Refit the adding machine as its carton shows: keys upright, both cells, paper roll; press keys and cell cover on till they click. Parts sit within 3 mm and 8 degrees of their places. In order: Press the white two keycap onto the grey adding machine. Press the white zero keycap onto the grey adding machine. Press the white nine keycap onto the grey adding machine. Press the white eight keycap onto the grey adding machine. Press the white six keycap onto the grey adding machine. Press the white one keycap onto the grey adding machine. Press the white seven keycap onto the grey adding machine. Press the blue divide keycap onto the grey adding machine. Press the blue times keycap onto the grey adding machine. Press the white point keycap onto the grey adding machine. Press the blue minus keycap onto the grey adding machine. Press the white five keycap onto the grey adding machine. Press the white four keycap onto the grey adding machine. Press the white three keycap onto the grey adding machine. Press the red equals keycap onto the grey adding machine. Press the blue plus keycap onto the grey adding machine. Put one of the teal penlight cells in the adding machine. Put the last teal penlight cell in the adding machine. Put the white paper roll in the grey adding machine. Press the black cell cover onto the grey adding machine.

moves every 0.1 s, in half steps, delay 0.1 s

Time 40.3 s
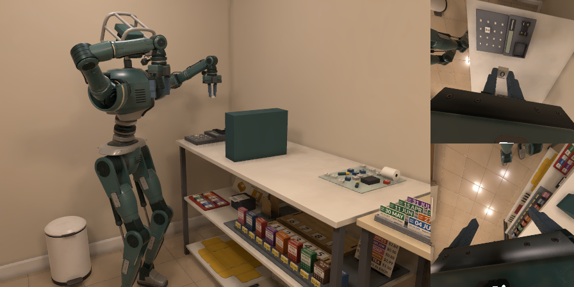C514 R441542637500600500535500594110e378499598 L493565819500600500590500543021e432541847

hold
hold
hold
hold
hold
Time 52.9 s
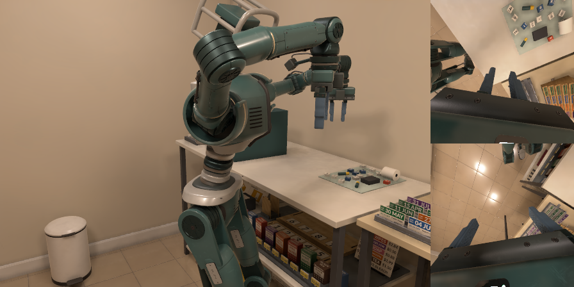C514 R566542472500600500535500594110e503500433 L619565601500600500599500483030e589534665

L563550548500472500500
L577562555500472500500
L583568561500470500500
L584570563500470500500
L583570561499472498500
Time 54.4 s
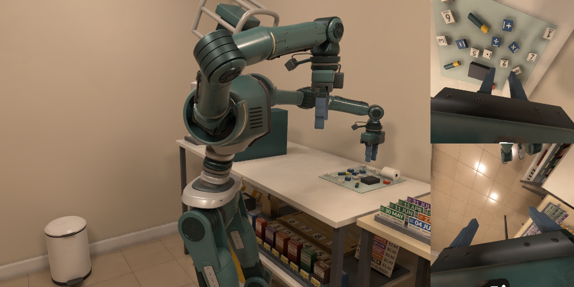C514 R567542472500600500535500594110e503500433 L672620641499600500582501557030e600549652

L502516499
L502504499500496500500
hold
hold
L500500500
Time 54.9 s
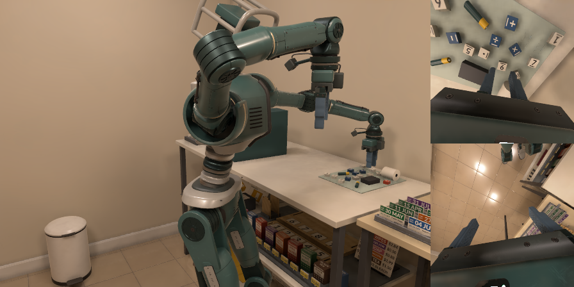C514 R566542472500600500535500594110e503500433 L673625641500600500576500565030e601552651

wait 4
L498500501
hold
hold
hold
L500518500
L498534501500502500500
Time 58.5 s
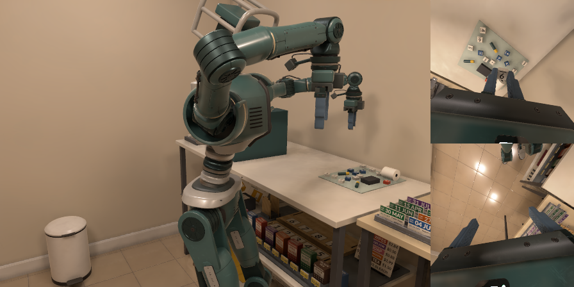C514 R566542472499600500535500594110e503500432 L647579656501600500555499583021e576538674

L418424549498472501500
L431440541501472502500
L451460531501474502500
L475480516501482502500
L493494504
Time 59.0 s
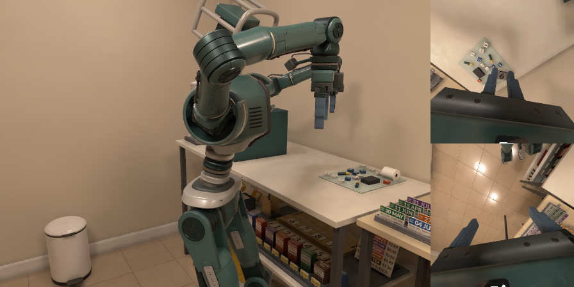C514 R566542472500600500535500594110e503500432 L632565665501600500536500593021e565538679

hold
hold
B499500500
B497503502
B492507505
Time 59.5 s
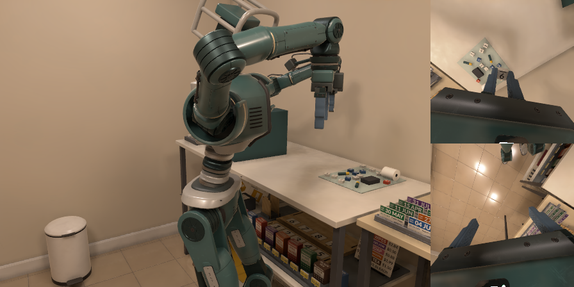C514 R566542472500600500534500594110e503500433 L631565666500600501534499594021e564538680

B487512510
B481516514
B475521517
B470524520
B467528523
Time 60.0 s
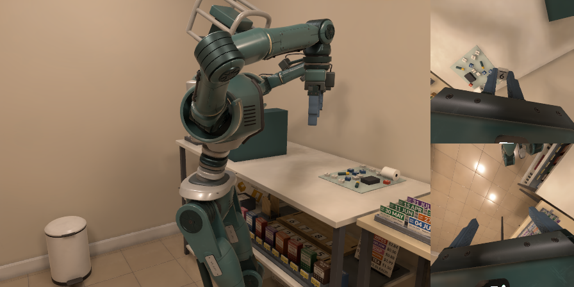C514 R564542486499600501530500595110e503500442 L621565682500600501530499595021e554538691

B463531525
B460533527
B458534529
B456536531
B455537531
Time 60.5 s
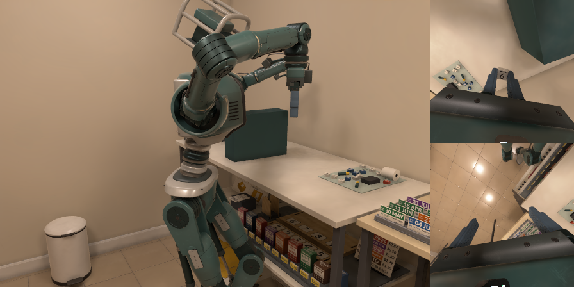C514 R557542515499600500521500598110e500500464 L593565716500600500520500598021e528538717

B455537531
B457536530
B458534529
B460532527
B463530526
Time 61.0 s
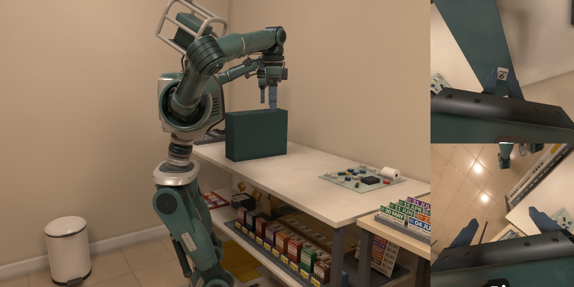C514 R545542547499600500509500600110e495500490 L559565750500600500509500600021e493538744

B467528523
B471525520
B476521517
B481516514
B486511510
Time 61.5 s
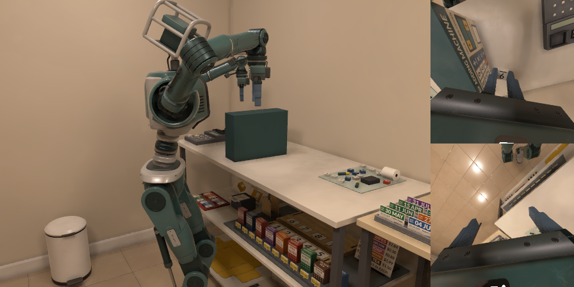C514 R535542568500600500502500600110e489500508 L533565772500600500501500600021e467538762

B492507506
hold
hold
hold
hold
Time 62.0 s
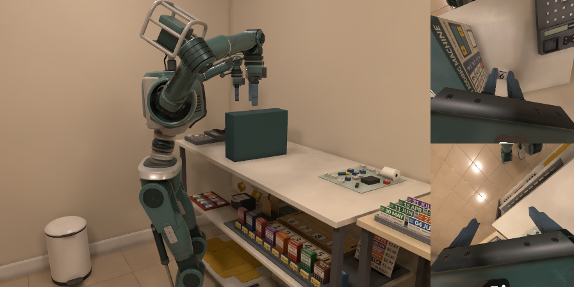C514 R534542571499600500500500600110e488500513 L529565775500600500500500600021e460538766

hold
hold
hold
hold
L484514520500494500500
L466532540500486500500
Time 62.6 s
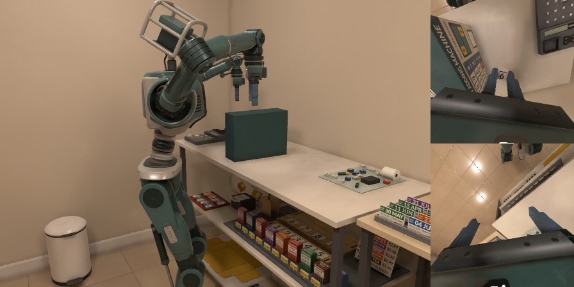C514 R534542571499600500500500600110e488500512 L529565775500600500500500600021e460538765

L448550561500482500500
L439558572500482500500
L435564577500484500500
L435566577500484500500
L435566577500482500500
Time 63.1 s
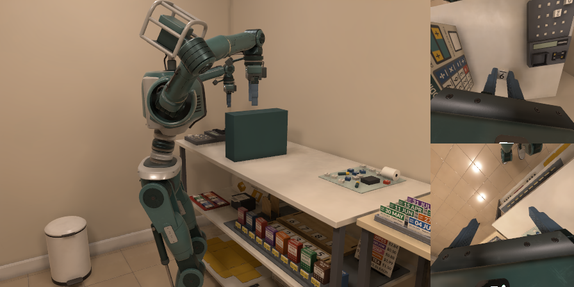C514 R533542571499600500500500600110e488500512 L514579793499600500484500599021e445538764

L436568575500482500500e471506495
L438570574502484499500e479508497
L438572574502484499500e487506499
Re502500499 L439574572500484500500e500506500
L440578571500482500500
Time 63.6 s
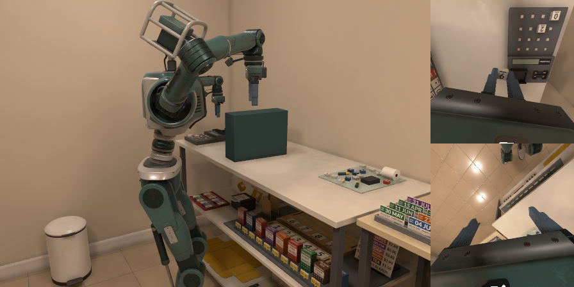C514 R533542571500600500500500600110e488500513 L498596811500600500470500595021e441539763

L447584566500482500500
L452588556500484500500
L468580539502484499500
L482564523503484501500
L492540510501488502500
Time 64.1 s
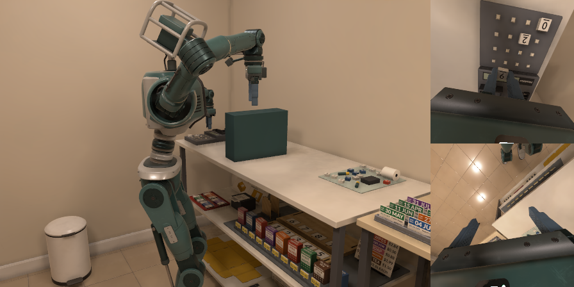C514 R533542572500600500500500600110e488500512 L484620827500600500454500589021e450542765

L498520501500494500500
L502508499
L500504500500498500500
hold
hold
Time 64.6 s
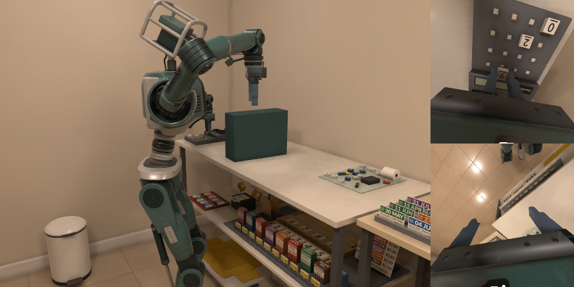C514 R533542571500600500500500600110e488500512 L484624828500600500450500587021e452543765

hold
hold
hold
hold
hold
L501500497
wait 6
L497510499
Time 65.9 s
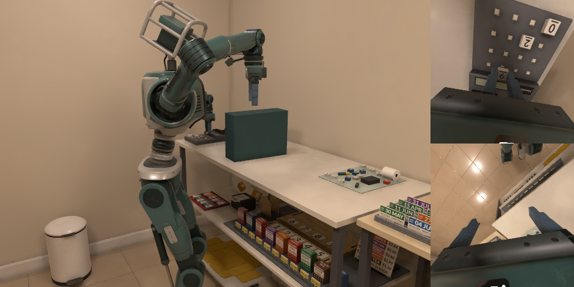C514 R533542571499600500500500600110e488500512 L484624827500600500450500587021e452543765

L496518498
L498520497
L499518498
L499518498
L500518500
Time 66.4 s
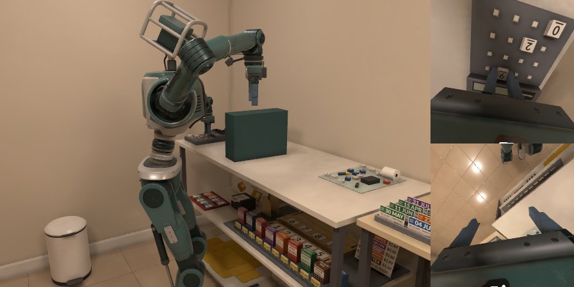C514 R533542571499600500500500600110e488500512 L483628827500600500450500587021e454543765

L500518500
L500526500
L499528498
L499528498
L499528498498502501500
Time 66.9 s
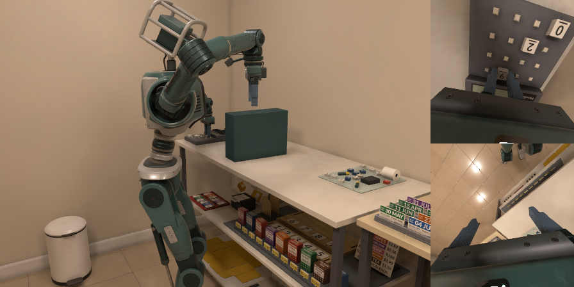C514 R533543570500600501500499600110e488500512 L483629827500600501450499587021e457543765

hold
hold
L499516498
L500504500498502501510e491492501
L500502500498500501503e497490499
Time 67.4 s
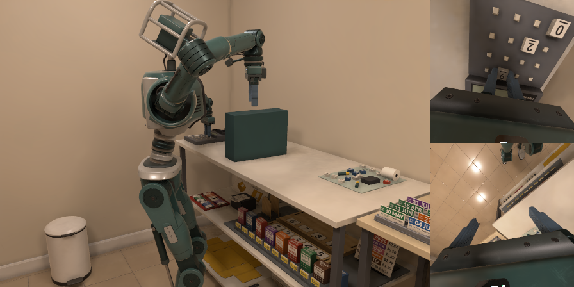C514 R533543571499600500500500600110e488500512 L483629827500600500450500587021e456543765

hold
hold
hold
L500500500
hold
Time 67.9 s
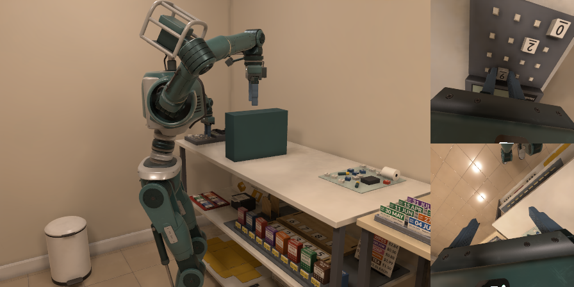C514 R533542571499600500500500600110e488500512 L483630827499600500450500587024e456542765

hold
hold
L500492500
L500482500
L502466499
L502450496500504500500
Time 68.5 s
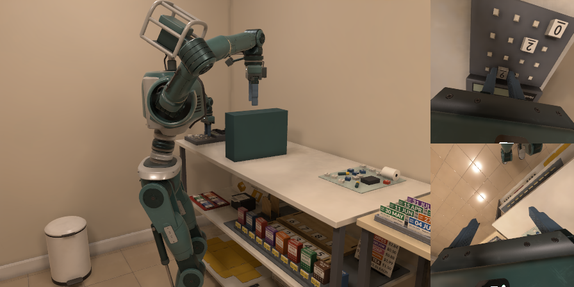C514 R533542571499600500500500600110e488500512 L483627827499600500450500587024e453541765

L508426490500516500500
L515404486500528500500
L522396479502536499500
L527398471500536500500
L531402466500536500500
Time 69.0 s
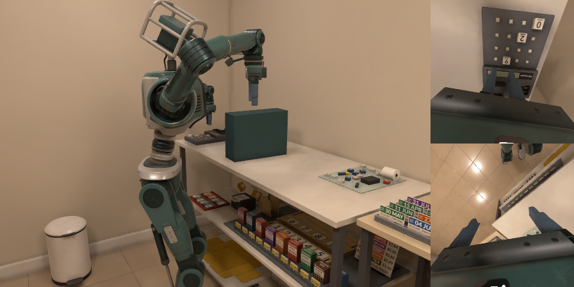C514 R533542571499600500500500600110e488500512 L486607824500600500466500594024e444538764

L536404463500538500500
L538406459500538500500
L540408458498536501500
L542412455498536501500
L544416453498538501500
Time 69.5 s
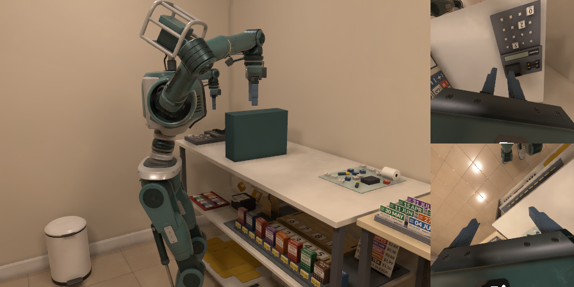C514 R533542571499600500500500600110e488500512 L495581814500600501499499600024e441535763

L538430462498538501500
L529448470499534498500
L517474482499522498500
hold
L502500499
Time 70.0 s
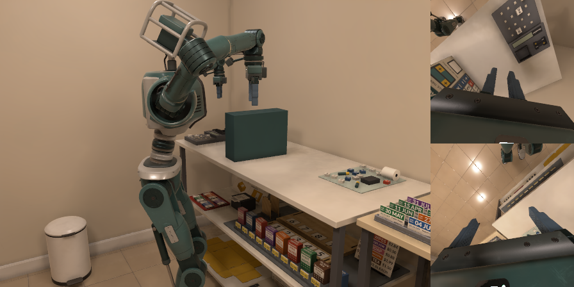C514 R533542571499600500500500600110e488500512 L504565805500600500528500596024e446534764

hold
B501499499
B505496495
B512490486
B521483474
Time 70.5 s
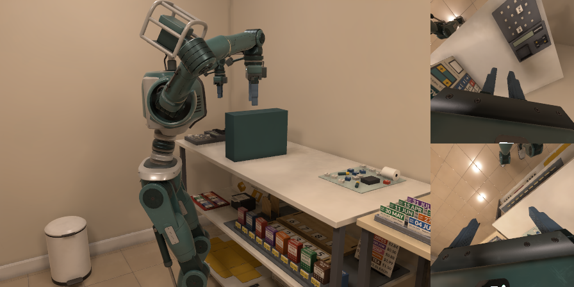C514 R534542571500600500501500600110e488500512 L505565805501600500529500596024e448534763

B528476464
B534470458
B539466453
B541464450
B541464449
